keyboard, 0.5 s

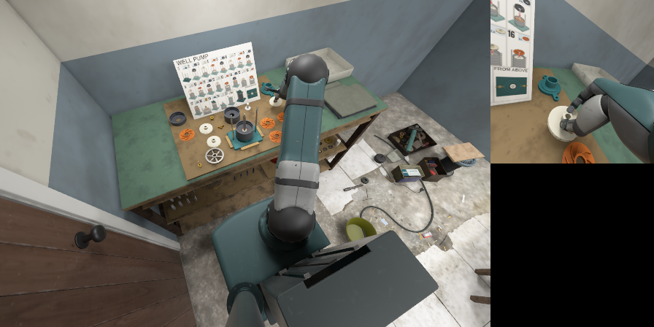R 173 695 823, -21 94 26, 44 -15 88, 9, tips 15 28 124, 16 59 125, 6 45 64. Base. Head -24 60. Camera 797, 0 86 50, 100 0 0

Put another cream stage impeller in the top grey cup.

> a60 r67 s63 q5 x9
